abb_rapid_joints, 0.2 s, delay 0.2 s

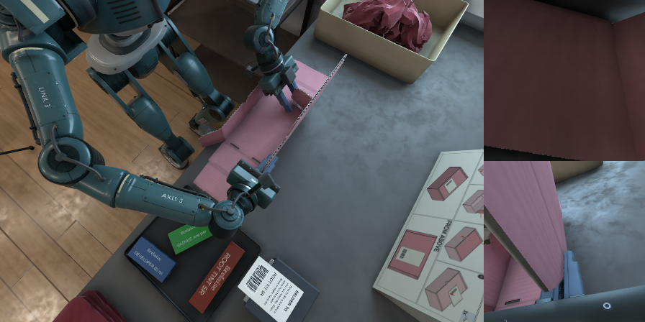R joints 76 33 -92 55 -24 67 -89, 576 -97 69, -6 91 -41, 99 1 -12, 3. L joints 100 28 -124 112 44 -63 105, 514 109 22, 63 2 -78, -2 100 1, 40. Torso joints 320. Base. Camera 665 -313 652, -24 27 -93, 80 60 -3
T_ROB_R: MoveAbsJ [76.3,32.9,-92.3,54.8,-24.2,67.2,-88.9], vmax, fine, tool0;
T_ROB_R: g_MoveTo 2.6;
T_ROB_L: MoveAbsJ [100.3,28.0,-123.5,112.3,43.6,-63.5,104.8], vmax, fine, tool0;
T_ROB_L: g_MoveTo 39.5;
Set_torso [319.8];
Set_base [0.0,0.0,0.0];

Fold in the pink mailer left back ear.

T_ROB_R: MoveAbsJ [75.6,34.9,-91.8,58.9,-25.1,63.7,-91.6], vmax, fine, tool0;
T_ROB_R: g_MoveTo 0.3;
T_ROB_L: MoveAbsJ [101.1,21.7,-118.9,103.3,62.0,-62.5,94.4], vmax, fine, tool0;
Set_torso [320.7];
Set_base [0.1,0.0,0.0];
